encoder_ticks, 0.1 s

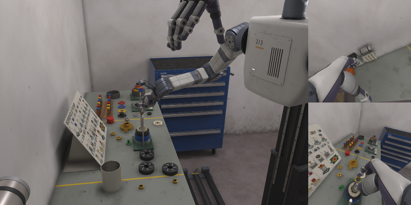R joints -18 48 3 111 2 -88 129, 400 -543 1004, 42 -12 -90, -26 -97 0, 8, tips 15 30 124, 15 62 125, 7 45 64, -10 41 58, -22 41 52. L joints 117 45 -76 101 85 -98 55, 530 191 1496, 0 0 -100, -100 0 0, 96, tips 15 12 123, 21 -106 124, 4 -106 125, -13 -107 122, -28 -104 102. Torso joints 914. Base. Camera 823 665 1589, -35 -85 -39, -92 38 -1
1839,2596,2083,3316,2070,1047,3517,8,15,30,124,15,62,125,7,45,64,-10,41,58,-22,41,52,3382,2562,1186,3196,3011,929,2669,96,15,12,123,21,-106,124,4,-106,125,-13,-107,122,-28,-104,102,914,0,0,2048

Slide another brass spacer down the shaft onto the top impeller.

1842,2587,2073,3302,2059,1060,3521,0,15,38,122,16,55,123,7,45,64,-10,41,58,-21,41,52,3382,2563,1186,3197,3011,928,2670,96,15,12,123,21,-106,124,4,-106,125,-13,-107,122,-28,-104,102,914,0,0,2048
